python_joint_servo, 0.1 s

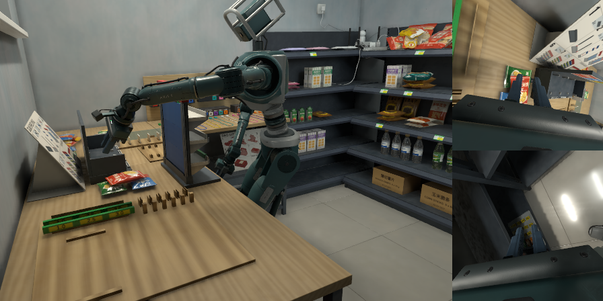R joints 1 47 -73 88 -27 -48 1, 260 -303 557, 52 -15 -84, -85 -15 -50, 17. L joints 96 71 -104 73 112 -46 -155, 590 478 992, 59 -24 -77, 36 -78 51, 22. Torso joints 410. Base. Camera 175 1520 1274, 1 -96 -28, -100 0 -4
right.servo_j([0.022, 0.825, -1.282, 1.536, -0.465, -0.842, 0.019])
right.gripper.move(0.017)
left.servo_j([1.670, 1.235, -1.818, 1.271, 1.960, -0.805, -2.697])
left.gripper.move(0.022)
torso.move(0.410)
base.move(0.000, 0.000, 0.000)

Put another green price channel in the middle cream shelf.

left.servo_j([1.607, 1.260, -1.854, 1.256, 1.772, -0.675, -2.727])
